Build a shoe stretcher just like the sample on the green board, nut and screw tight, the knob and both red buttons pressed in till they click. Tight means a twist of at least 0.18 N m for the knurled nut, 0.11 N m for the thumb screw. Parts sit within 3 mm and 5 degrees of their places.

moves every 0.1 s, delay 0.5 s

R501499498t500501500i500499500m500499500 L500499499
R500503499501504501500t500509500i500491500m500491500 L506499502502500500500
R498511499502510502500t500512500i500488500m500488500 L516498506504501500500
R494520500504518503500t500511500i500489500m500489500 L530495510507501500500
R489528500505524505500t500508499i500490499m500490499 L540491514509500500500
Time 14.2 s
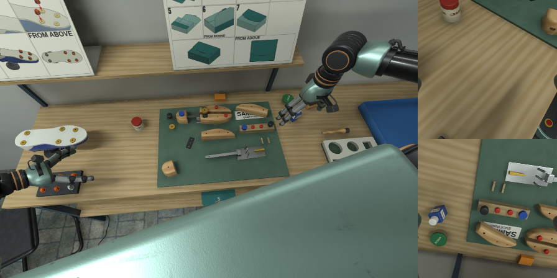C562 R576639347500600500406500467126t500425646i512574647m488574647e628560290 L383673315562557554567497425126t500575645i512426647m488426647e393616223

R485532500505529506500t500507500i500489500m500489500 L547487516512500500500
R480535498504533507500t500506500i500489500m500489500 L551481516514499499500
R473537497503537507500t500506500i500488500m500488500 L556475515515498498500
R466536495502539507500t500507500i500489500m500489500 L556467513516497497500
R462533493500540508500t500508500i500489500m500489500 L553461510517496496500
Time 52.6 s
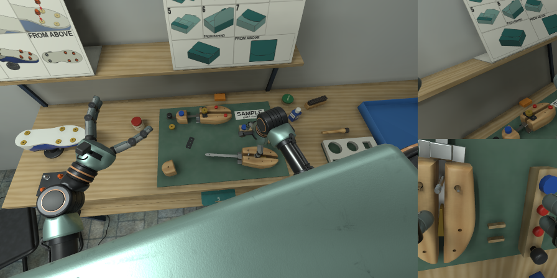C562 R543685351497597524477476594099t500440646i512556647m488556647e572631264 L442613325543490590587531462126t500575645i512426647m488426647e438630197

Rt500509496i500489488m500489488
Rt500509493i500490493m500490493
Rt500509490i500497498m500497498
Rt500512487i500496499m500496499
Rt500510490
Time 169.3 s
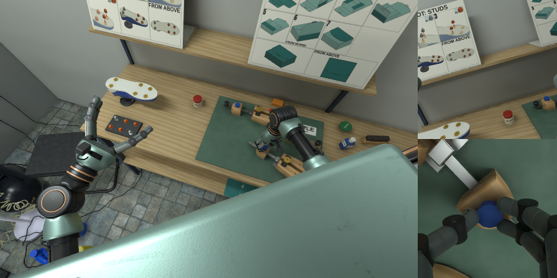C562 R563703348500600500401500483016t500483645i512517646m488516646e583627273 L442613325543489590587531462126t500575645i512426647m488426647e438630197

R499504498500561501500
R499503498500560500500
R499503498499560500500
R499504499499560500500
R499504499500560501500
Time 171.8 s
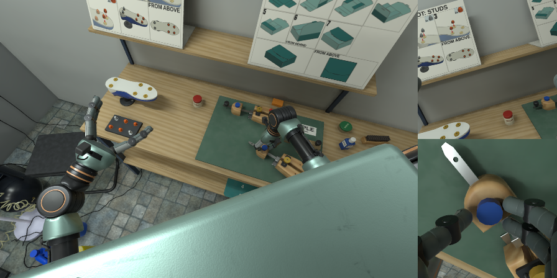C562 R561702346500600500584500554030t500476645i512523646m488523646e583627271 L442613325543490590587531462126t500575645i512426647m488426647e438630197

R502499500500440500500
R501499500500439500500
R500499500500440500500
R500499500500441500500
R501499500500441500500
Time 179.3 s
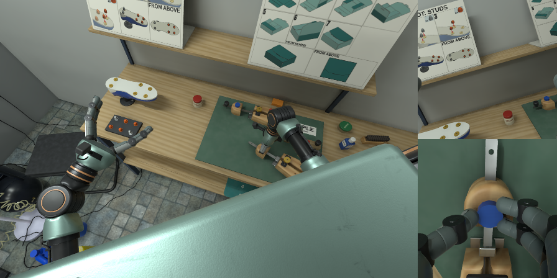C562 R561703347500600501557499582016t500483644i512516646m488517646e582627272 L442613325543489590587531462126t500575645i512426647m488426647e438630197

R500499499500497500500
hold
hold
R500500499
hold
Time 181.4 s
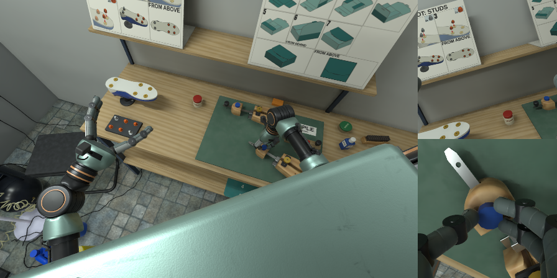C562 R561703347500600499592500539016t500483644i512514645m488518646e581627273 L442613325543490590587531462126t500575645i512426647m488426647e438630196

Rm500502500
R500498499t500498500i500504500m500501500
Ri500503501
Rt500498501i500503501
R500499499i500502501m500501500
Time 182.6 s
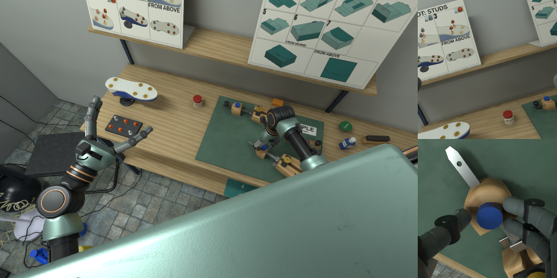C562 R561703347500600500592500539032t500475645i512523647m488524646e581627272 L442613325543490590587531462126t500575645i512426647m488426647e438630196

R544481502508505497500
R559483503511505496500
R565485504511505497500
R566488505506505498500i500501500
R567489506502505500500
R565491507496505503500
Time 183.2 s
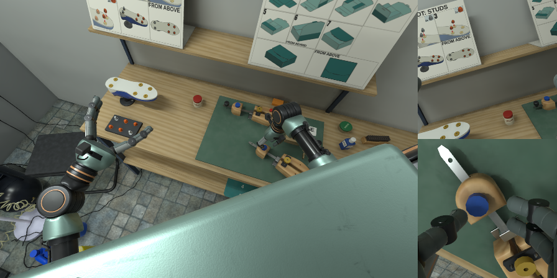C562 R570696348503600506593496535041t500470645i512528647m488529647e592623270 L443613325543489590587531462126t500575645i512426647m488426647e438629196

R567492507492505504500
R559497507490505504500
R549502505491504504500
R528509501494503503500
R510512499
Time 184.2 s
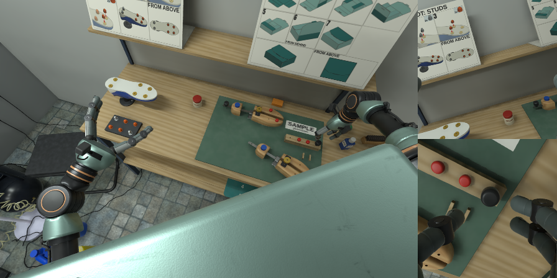C562 R624693354499600500598501521044t500469645i512530647m488530647e614601282 L442613325543490590587531462126t500575645i512426647m488426647e437629196

R499514499
R499520499501500499500
R500520500
R500518499
R499514498
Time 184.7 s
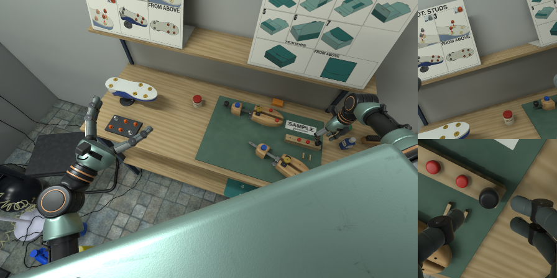C562 R624695354500600500598500521044t500469645i512530647m488530647e613603283 L442613325543490590587531462126t500575645i512426647m488426647e438630196

R499507498
hold
hold
Rt500504500i500496500m500496500
Rt500512500i500488500m500488500
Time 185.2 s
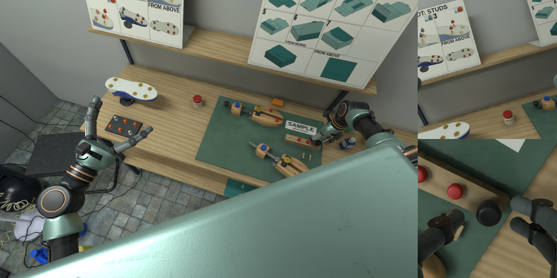C562 R624705354500600500598500521044t500469645i512530647m488530647e606608286 L442613325543490590587531462126t500575645i512426647m488426647e438630196

Ri500488500
Rt500512500i500488500m500488500
Rt500502500i500498500m500499500
Rt500506499i500496499m500496499
Rt500510496i500493497m500493497
R500499499t500513495i500490497m500490497
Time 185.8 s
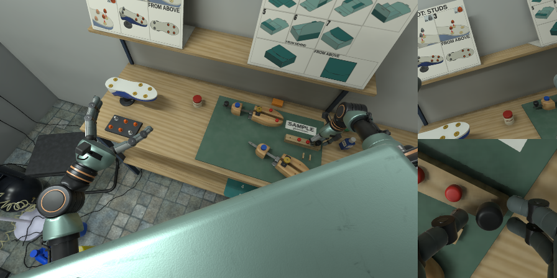C562 R624706354501600501598499521027t500478645i512522647m488522647e605609286 L442613325543490590587531462126t500575645i512426647m488426647e438630196

Rt500511495
Rt500511496i500490497m500490497
hold
hold
hold
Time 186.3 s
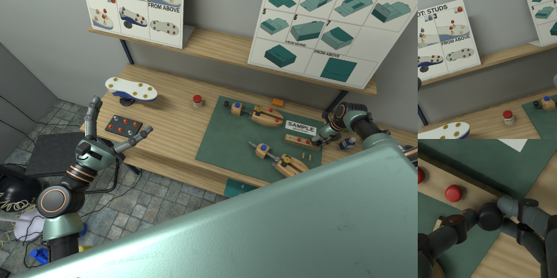C562 R624706354501600501598499521017t500483645i512517646m488517646e605609286 L442613325543490590587531462126t500575645i512426647m488426647e438630196

R499498499
hold
hold
R499498498
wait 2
R500490499500499500500
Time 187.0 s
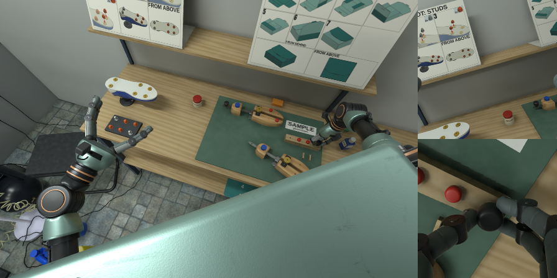C562 R624706354501600501598499521016t500483645i512517646m488517646e605609286 L442613325543490590587531462126t500575645i512426647m488426647e438630196

R497483499500497500500
R482480500500493500500
R463484499499491500500
R446489500500490500500
R437495500500489500500
R434499500500489500500
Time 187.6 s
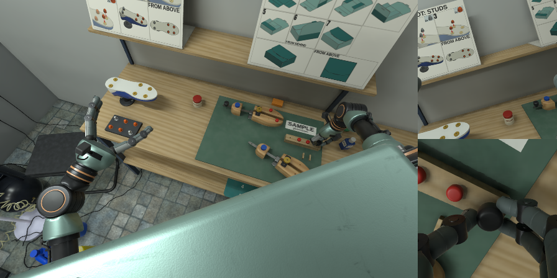C562 R624703354501600500598499522016t500483645i512517646m488517646e608607284 L442613325543490590587531462126t500575645i512426647m488426647e438629196

R434500501499490500500
R433500500499490501500
R434499500500489501500
R435499500500489500500
R437500500500490500500
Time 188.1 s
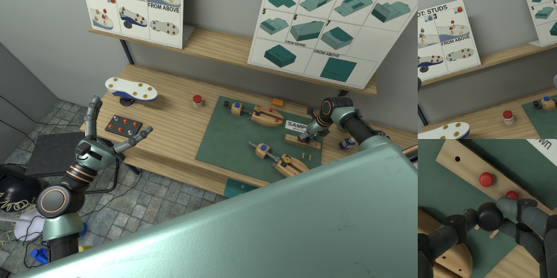C562 R601698354501600500592499538016t500483645i512517646m488517646e604613279 L442613325543490590587531462126t500575645i512426647m488426647e438630196

R441500501500491500500
R449501500500492500500
R468505499499494500500
R485509499
R497507499
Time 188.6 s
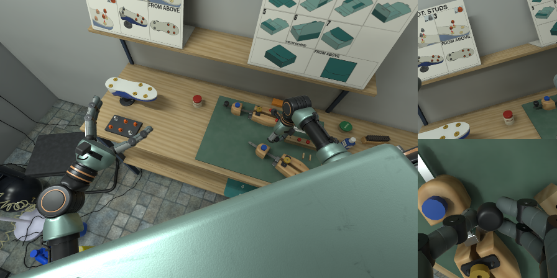C562 R567698355501600500584499555016t500483645i512517646m488517646e582625279 L442613325543490590587531462126t500575645i512426647m488426647e438630196

R500503499501500500500
hold
hold
hold
hold
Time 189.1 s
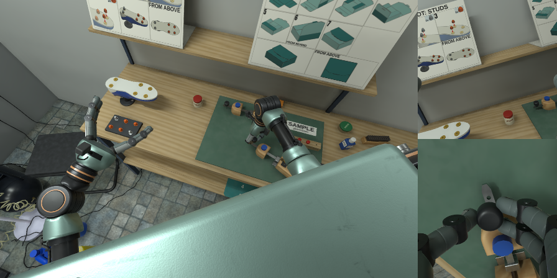C562 R550701355501600499578500563016t500483645i512517646m488516646e570629280 L443613325543490590587531462126t500575645i512426647m488426647e439629196

R501499500
hold
R501499500
hold
hold
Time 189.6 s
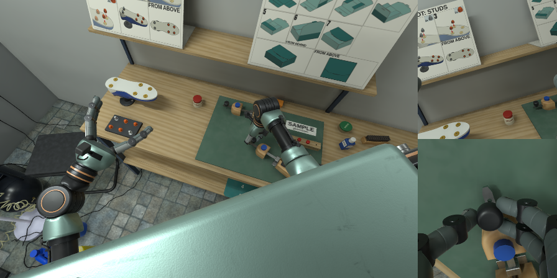C562 R549702355501600500578499563016t500483645i512517646m488516646e570629279 L442613325543490590587531462126t500575645i512426647m488426647e438629196

hold
R500500499
R500501499t500509497i500492498m500493498
R500503499
R499504499t500508497i500493498
R499504499501500501500m500494498
R500504498
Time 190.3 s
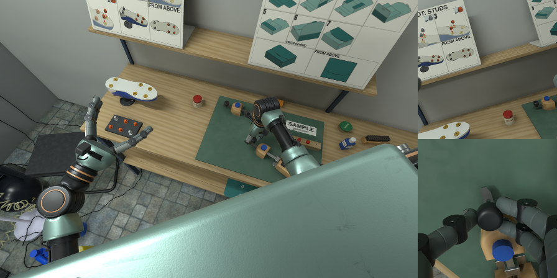C562 R550702355501600500578499563016t500483645i512517646m488516646e570629280 L442613325543490590587531462126t500575645i512426647m488426647e438629196

R501505498t500508497
R500505499
R500504499
R500503499t500507497
R500502499
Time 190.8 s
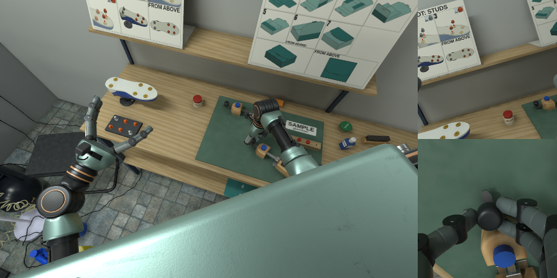C562 R549704355500600500578500563017t500483645i512517647m488517646e569629279 L442613325543490590587531462126t500575645i512426647m488426647e438629196

hold
hold
Rt500510497i500492497m500493498
R500501499t500516494i500487495m500488496
R500502499t500520491i500484493m500485494
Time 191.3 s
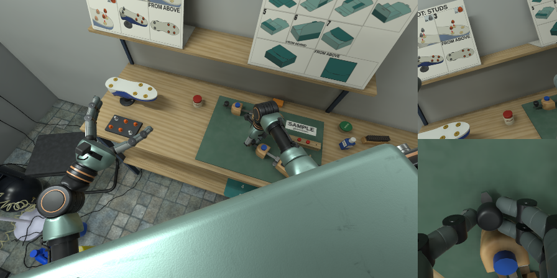C562 R550706355500600500578500563017t500483645i512516647m488517646e569629280 L442613325543490590587531462126t500575645i512426647m488426647e438629196

hold
R500501499i500485494
R500502499t500519492
hold
hold
R500502499
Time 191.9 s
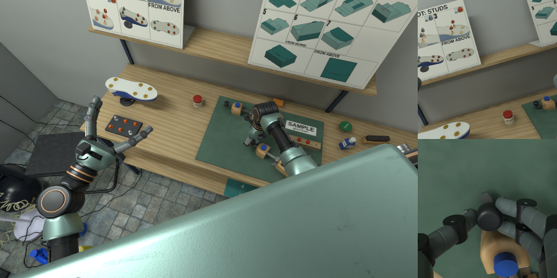C562 R550707355500600501578499563015t500484645i512516646m488516646e569629280 L442613325543490590587531462126t500575645i512426647m488426647e438630196

hold
hold
hold
R500503499
hold
R500502499
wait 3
Rt500514495i500489496m500489497
Rt500500502i500504503m500504503
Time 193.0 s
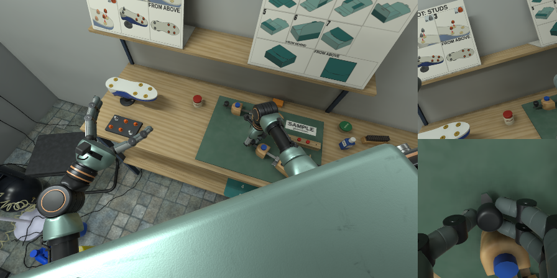C562 R549707356500600501578499563015t500484645i512516646m488516646e568629281 L442613325543489590587531462126t500575645i512426647m488426647e438630197

Rt500471507i500531506m500531506
Rt500448502i500548503m500548503
Rt500450499i500543500m500549498
Rt500465494i500528496m500531496
Ri500519495m500518495
Rt500493498
Rt500498500
Rt500498499
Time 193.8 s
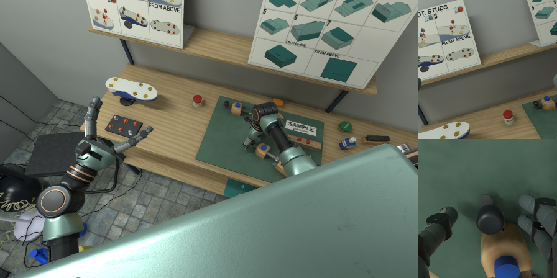C562 R549708355500600500578500563081t500450651i512548652m488548652e568629280 L442613325543490590587531462126t500575645i512426647m488426647e438630196

Rm500501500
R500495499
R500487499500499500500
R509479499502497499500t500509500i500492500m500491500
R524473500505494498500t500513500i500488500m500488500
R542475500508492497500t500512500i500488500m500488500
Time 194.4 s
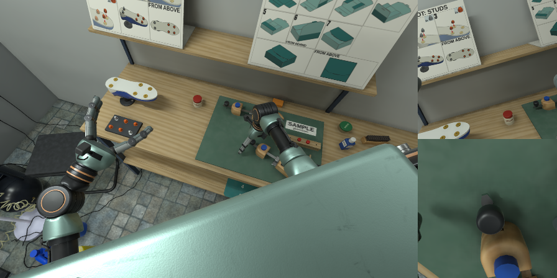C562 R549708355500600500578500563126t500426646i512574647m488574646e568629280 L442613325543490590587531462126t500575645i512426647m488426647e438629196

R556483501510491497500t500509500i500489500m500489500
R564489502509491497500t500506500i500489500m500489500
R565493503504491498500t500506500i500489500m500489500
R565495504499491499500t500506500i500489500m500489500
R565496505493491501500t500507500i500489498m500489498
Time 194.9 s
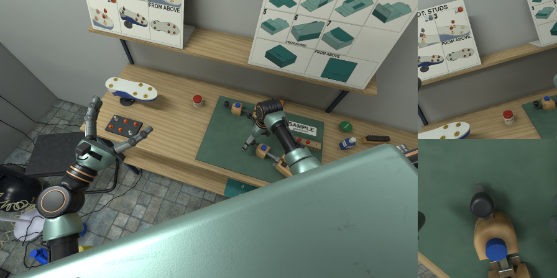C562 R556699355502600505574495567113t500435646i512564647m488564647e579628276 L443613325543489590587531462126t500575645i512426647m488426647e438629196

R559499504490492502500t500507500i500489493m500489493
R552503504490493502500t500508500i500488488m500488488
R537509502493495501500t500508498i500488486m500488486
R517512500t500509495i500489490m500489490
R504511498499499500500t500509491i500489494m500489494
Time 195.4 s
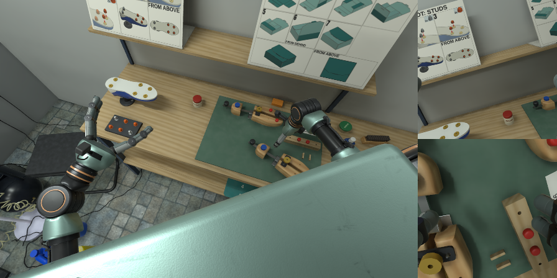C562 R585695358504599514563487577090t500444646i512550647m488551647e600617275 L442613325543490590587531462126t500575645i512426647m488426647e437630197

R499505498t500510488i500490498m500490498
Rt500511488i500494499m500494499
Rt500510492i500495500m500495500
Rt500507496i500496500m500496500
Rt500506499
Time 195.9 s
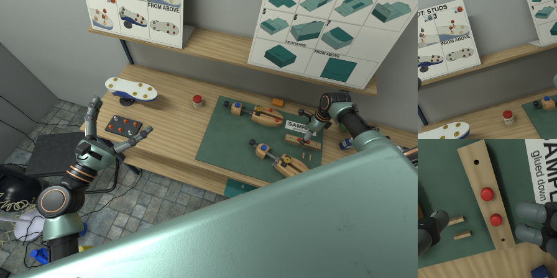C562 R607699359500600500555500584056t500457643i512530632m488530632e603611285 L442613325543490590587531462126t500575645i512426647m488426647e438629196

Rt500505500
Ri500500499m500501500
R499503499t500504499i500499499m500499499
R499512499t500501500i500499500m500499500
R499518500t500502499i500498500m500497499
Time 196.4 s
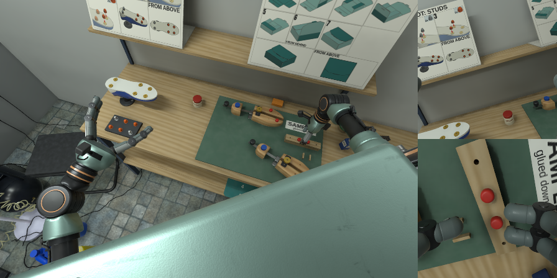C562 R607700359500600500554500584032t500472629i512521631m488521630e603612285 L442613325543490590587531462126t500575645i512426647m488426647e438629196

R499521500t500502501i500500501m500500501
R499519500t500502500i500499500m500499500
R500515499i500501501m500501501
R500509498500501499500t500501500
R500503499i500501500
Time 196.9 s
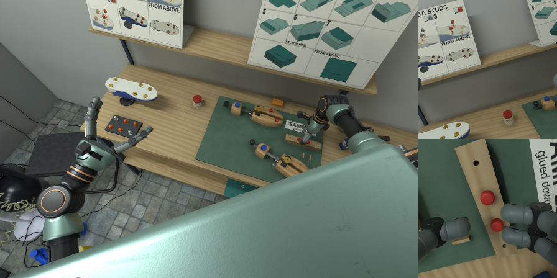C562 R607704359500600500554500584025t500477629i512519630m488519630e599613287 L442613325543490590587531462126t500575645i512426647m488426647e438630196

R500500499
hold
Rt500505500i500495500m500495500
hold
Rt500505500m500495500
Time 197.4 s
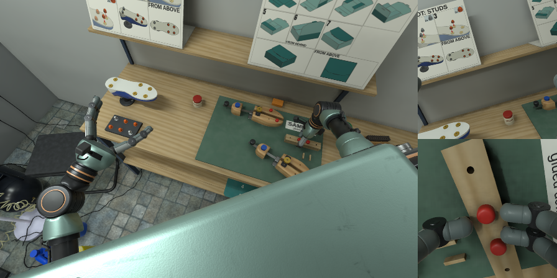C562 R607712359500600500555500583023t500479629i512519631m488519631e594615290 L442613325543490590587531462126t500575645i512426647m488426647e438629196

Rt500503500i500495500m500495500
Rt500503500i500495500m500495500
Rt500503500i500495500m500495500
Rt500498500i500500499m500495500
Rm500495500
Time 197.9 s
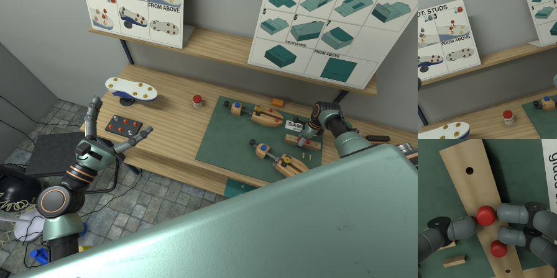C562 R607712359501600500555500583014t500484629i512515631m488515631e594615290 L442613325543490590587531462126t500575645i512426647m488426647e438629196

Ri500501499m500495499
Rt500503499i500498500m500500499
Rt500505498i500496499m500499498
Rt500506497i500495498m500499498
Rt500505498
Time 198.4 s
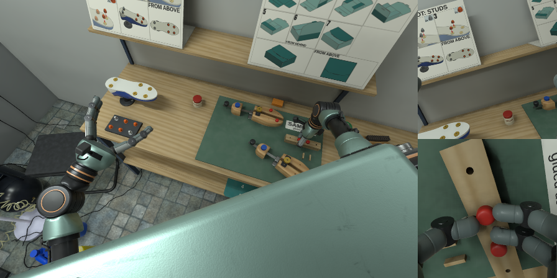C562 R607712359501600500555500583009t500484630i512513631m488509631e594615290 L442613325543490590587531462126t500575645i512426647m488426647e438629196

Ri500495498
Ri500494498m500499500
R499498498t500505498
hold
hold
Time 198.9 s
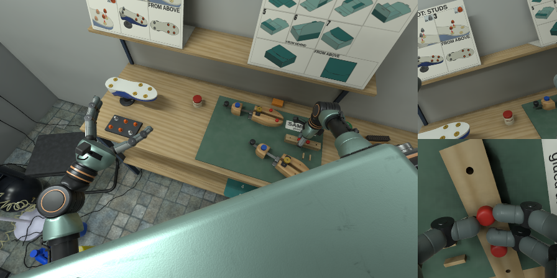C562 R607712359501600500555500583007t500485629i512513631m488506629e594615290 L442613325543490590587531462126t500575645i512426647m488426647e438629196

hold
R500492499500499500500
R499484496500498500500
R498482479501496500500
R495485460501494500500
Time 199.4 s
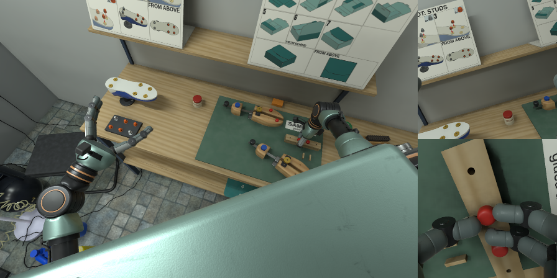C562 R607712359501600500555500583006t500486630i512513631m488505629e594615290 L442613325543490590587531462126t500575645i512426647m488426647e438629196

R494490444500493500500
R492493438499493501500
R491495437499493501500
R491495437500493501500
R493496445500494501500
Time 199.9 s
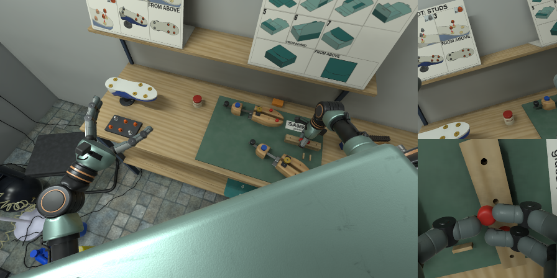C562 R607706354501600501552499586005t500486630i512512631m488505629e600614284 L442613325543490590587531462126t500575645i512426647m488426647e438629196

R494498452499494501500
R496502469
R497505483499498500500
R499504494
hold
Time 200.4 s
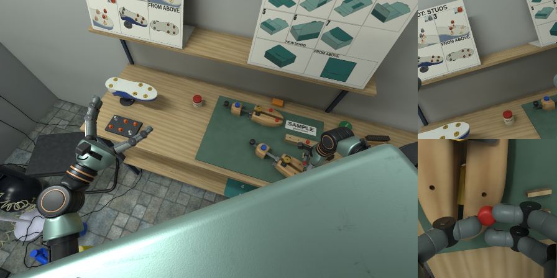C562 R602703321501600501540499592005t500486630i512512631m488505629e621598259 L442613325543490590587531462126t500575645i512426647m488426647e438630197

hold
Ri500493497m500499500
hold
hold
R499501499501500500500
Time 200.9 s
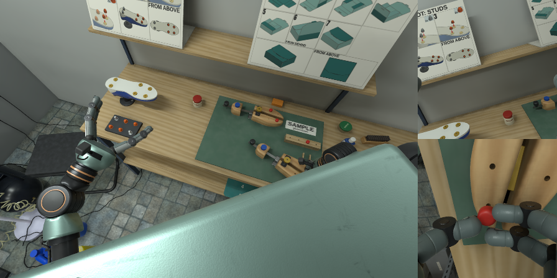C562 R601705312501600500536500593005t500486630i512512631m488505629e622595255 L442613325543490590587531462126t500575645i512426647m488426647e438630197

R499503500
R499504500
R499503500
R499503499
R500503499
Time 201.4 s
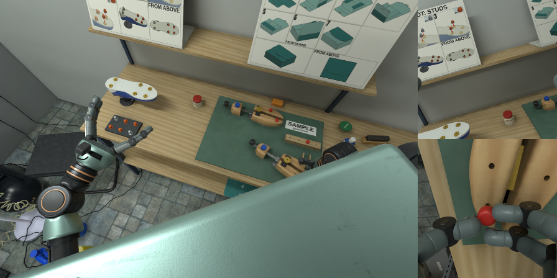C562 R601705312500600500536500593005t500486630i512512631m488504629e622596255 L442613325543490590587531462126t500575645i512426647m488426647e438630197

hold
hold
hold
hold
hold
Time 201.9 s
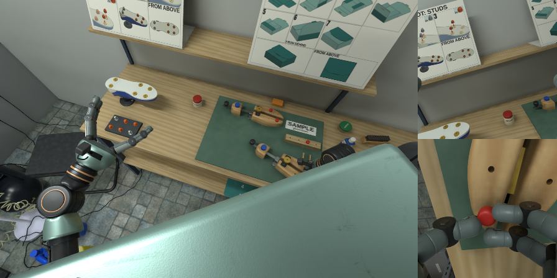C562 R601707312500600500536500593005t500486630i512512631m488504629e620598254 L442613325543490590587531462126t500575645i512426647m488426647e438630197

R499499500
hold
hold
R499501501
R499503500
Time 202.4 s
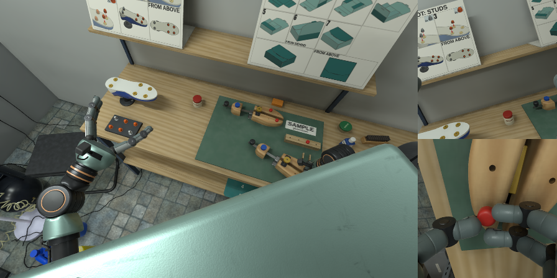C562 R601707312500600500536500593005t500486630i512512631m488504629e620598254 L442613325543490590587531462126t500575645i512426647m488426647e438630197

R499503500
R499504500
R499504500
R500504500
hold
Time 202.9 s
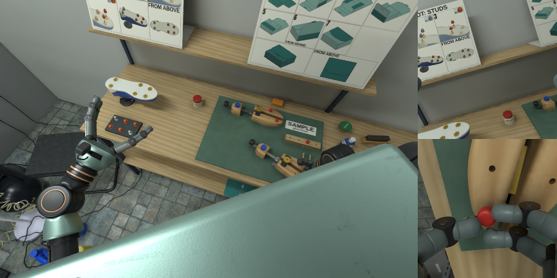C562 R601708313500600500536500593005t500486630i512512631m488504629e620599254 L442613325543490590587531462126t500575645i512426647m488426647e438630197

R501504500
hold
hold
hold
hold
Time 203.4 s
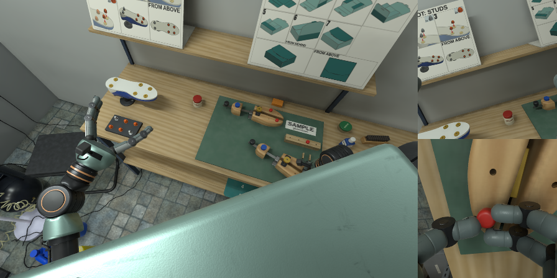C562 R601709313500600501536499593005t500486629i512511630m488504629e619601254 L442613325543489590587531462126t500575645i512426647m488426647e438630197

hold
R500500500t500502500i500497499
R499498501t500499500i500499500
R499494501t500498500i500501500m500502500
R499488500t500497499i500502499m500503500
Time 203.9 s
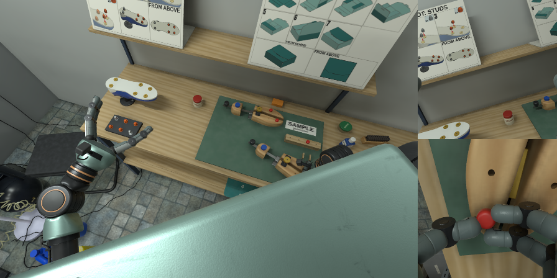C562 R601709313500600501536499593004t500486628i512511630m488504629e619601254 L442613325543489590587531462126t500575645i512426647m488426647e438630197

R499485500t500497500i500504499m500505500
R499486499t500493500i500508500m500513501
R499492498t500495501m500514502
Ri500505501
hold
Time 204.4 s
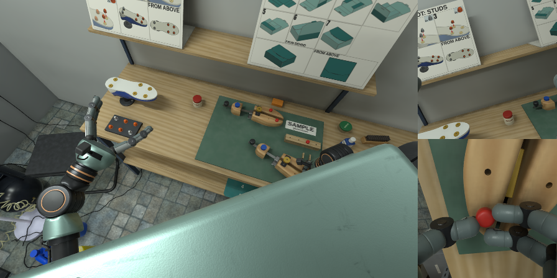C562 R601707313500600500536499593008t500484629i512512630m488505629e620599254 L442613325543490590587531462126t500575645i512426647m488426647e437630196

R500499500
R500499499i500501500m500502500
R499500495m500501500
R499501490
R499501487
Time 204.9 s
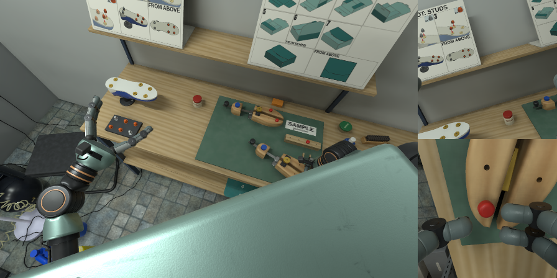C562 R601704313500600500536499593024t500478629i512520630m488519630e623595256 L442613325543490590587531462126t500575645i512426647m488426647e438630197

R499502486
R499503491
R500504495
hold
hold
